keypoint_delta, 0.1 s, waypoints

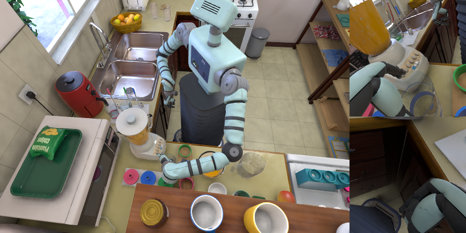R -59 1097 750, 56 83 -5, -78 50 -39, 0, tips 17 37 68, 15 40 104, 6 36 63. L -83 1009 326, 19 96 19, 72 0 -70, 81, tips 13 21 98, 17 -96 101, 3 -97 101. Base. Camera 2026, -4 85 52, 100 5 0

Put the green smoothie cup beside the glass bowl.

R500499501502499501495503497t500500500i500500501m500500500 L500498499498501506503500498t500498501i500498499m500499500 B500500500
